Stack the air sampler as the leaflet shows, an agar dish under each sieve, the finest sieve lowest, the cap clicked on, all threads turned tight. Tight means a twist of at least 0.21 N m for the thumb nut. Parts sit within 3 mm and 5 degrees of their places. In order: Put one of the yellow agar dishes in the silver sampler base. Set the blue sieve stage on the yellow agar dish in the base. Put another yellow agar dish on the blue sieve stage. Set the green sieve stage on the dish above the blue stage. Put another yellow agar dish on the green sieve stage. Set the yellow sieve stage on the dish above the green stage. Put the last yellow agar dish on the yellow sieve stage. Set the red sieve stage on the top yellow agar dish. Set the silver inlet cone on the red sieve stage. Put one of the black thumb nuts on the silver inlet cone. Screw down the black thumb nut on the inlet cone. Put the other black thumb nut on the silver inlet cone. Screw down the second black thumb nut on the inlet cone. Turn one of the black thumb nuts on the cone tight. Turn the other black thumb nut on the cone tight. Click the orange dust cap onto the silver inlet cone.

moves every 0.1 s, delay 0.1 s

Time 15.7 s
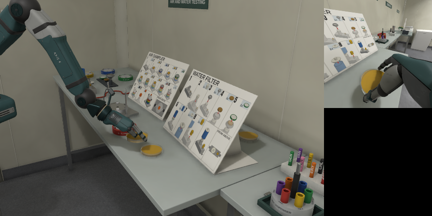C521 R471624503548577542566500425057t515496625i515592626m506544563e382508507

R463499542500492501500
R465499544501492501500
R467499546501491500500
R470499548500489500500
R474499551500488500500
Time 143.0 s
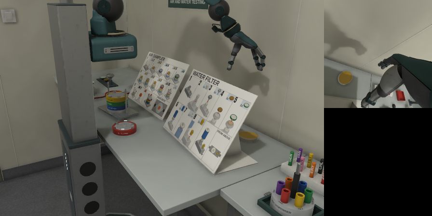C521 R580563524501599487600500507096t515488623i521606624m504606625e499439530

B507501516
R500499500 B503501508
hold
hold
hold
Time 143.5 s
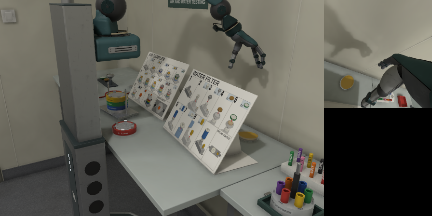C521 R581563529501599488600500509096t515488623i521606624m504606625e500439533

hold
R501501500
hold
hold
hold
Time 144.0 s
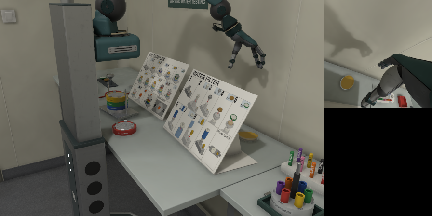C521 R581563529501599488600500509096t515488623i521606624m504606625e500439533

R500500499 B500500500
R502500495500501500500
R503500491500502500500
R502500493
hold
hold
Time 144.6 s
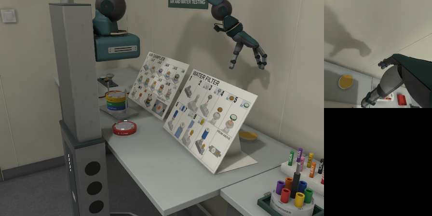C521 R582563527501599487600500508096t515488623i521606624m504606625e501439532

hold
Rm500499500
Ri498500500m500485500
Ri496500500m500453485
Ri495500500m501445465
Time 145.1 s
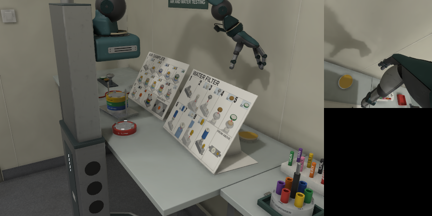C521 R582563527501599487600500508092t515488623i519606624m504584623e501439532

Rm502460454
Rm502483466
hold
Rm500499494
Rm500500498
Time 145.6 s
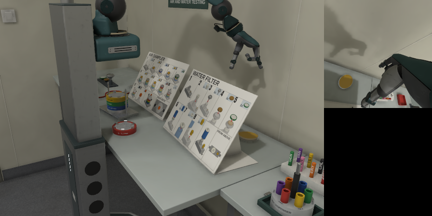C521 R582563527501599487600500508071t515488623i516604624m506544575e501439532

hold
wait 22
R504513501
R507528501500499501500
R509539502
R509543502500499501500
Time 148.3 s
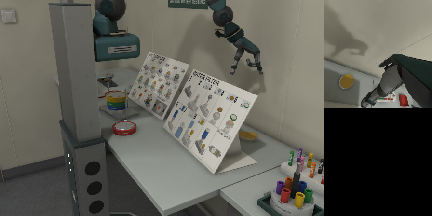C521 R584573527500599487600501508071t515488623i516604624m506544574e508446532

R507545502
R507545503500499500500
R508545503500499501500
R509545503499499501500
R508545502499498500500
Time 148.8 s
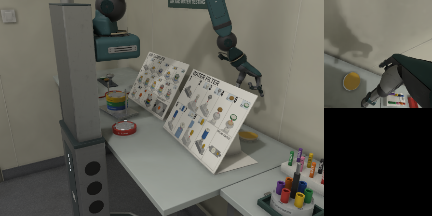C521 R589597528498599487599504510071t515488623i516604624m506544574e523464531

R508544502500499500500
R507542502500499501500
R507539502
R505534502
R504528502500499500500
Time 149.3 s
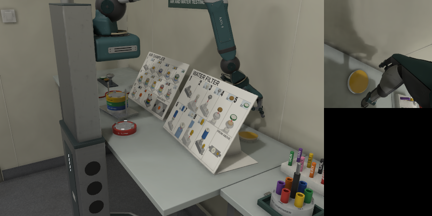C521 R592619529497599486599505512071t515488623i516604624m506544574e532483531

R503522502
R502517501
R502514501
R502511500
R501507500
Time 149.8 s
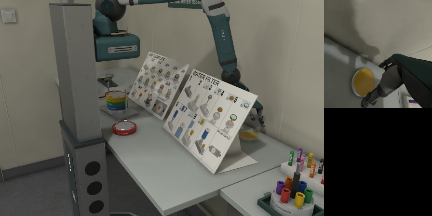C521 R594628530496599486599505513071t515488623i516604624m506544574e534492532

hold
hold
hold
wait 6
R500505501
R499510501500499500500
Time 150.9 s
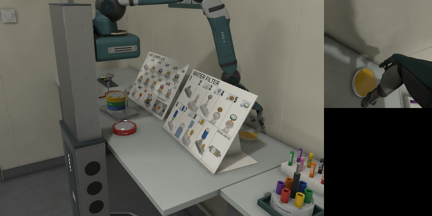C521 R594629530497599486599505513071t515488623i516604624m506544574e535494532

R500512501
R500511500
R500510500499499499500
R500509500
R500508500
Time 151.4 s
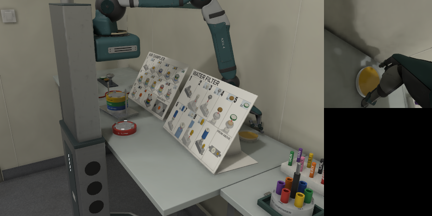C521 R594635530497599485599505514071t515488623i516604624m506544574e535499532

R500507500500500499500
R499505500
hold
hold
Rt500510501i500494501
hold
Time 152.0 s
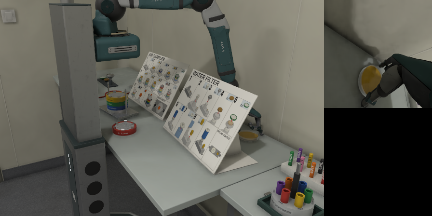C521 R594637530498599485599504514071t515488623i516604624m506544574e536501532

Rt500509501i500495500
Rt499507500i499501499
Rt500505501i500504499
Rt500508501i499500500m500500498
Rt501511501i500494501m500500497
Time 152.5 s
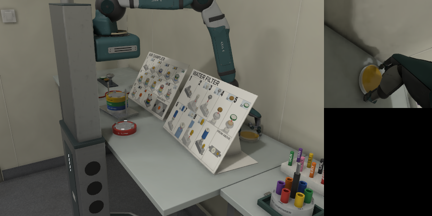C521 R594637530498599485599504514057t515499624i515597626m506544574e536501532

Ri500492502m500500497
Rt500509501i500491502m500500497
Rt500509501i500490502m500500497
Rm500500497
Rt500511500i500492501m500500497
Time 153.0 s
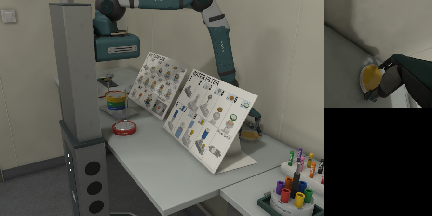C521 R594637530498599485599504514055t515500625i515595627m506544569e536501532

Rm500500497
Rt500510501i500494501m500500497
R501501500t501509501i501497501m500500497
R503501500500500499500t501508501i501498500
R504501500i501499500m500501499
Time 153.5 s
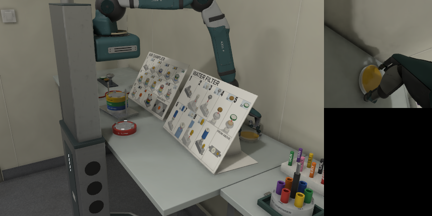C521 R594637530498599485599504514056t515499624i515595627m506544565e536501532

R504501500500501499500t501507501i500499500
Ri499500500m500500501
Rm500499502
Rt501506501
R500501500500500499500i500498500m500500502
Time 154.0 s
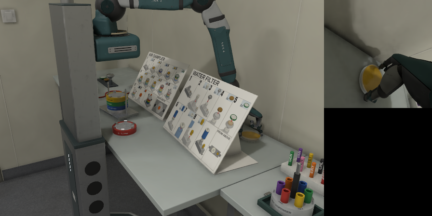C521 R595637530499599486599503514056t515500624i515597626m506544565e536502532

Rt500504500
R500500500500500500500i501499500
hold
Rm500500501
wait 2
R500501501
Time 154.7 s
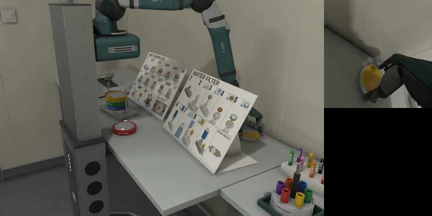C521 R595637530500599486599502514057t515498624i516596627m506544568e536502532

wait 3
Rt501509501i500496501
R500500500t501512501i500492501m500500498
R500495500m500500497
R501488500
R501483500500500501500m500500497
R499481500i500491502m500501498
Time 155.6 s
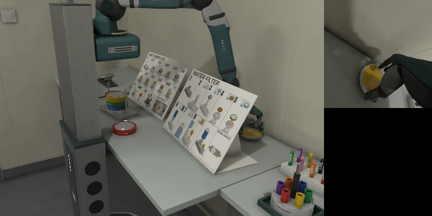C521 R595633530499599486599503514055t515501624i516596626m506544564e535498532

R498474499
R496466498i500489501
R494460498
R493458498500501500500
R492458498
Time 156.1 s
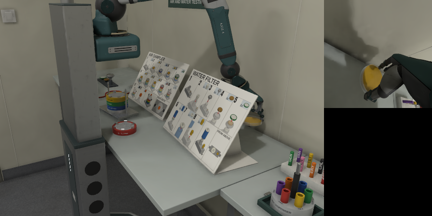C521 R593615529500599486599502513055t515501624i515596626m506545563e531481532

R491459498
R490459498
R488459498
R489459497
R492458497500501500500
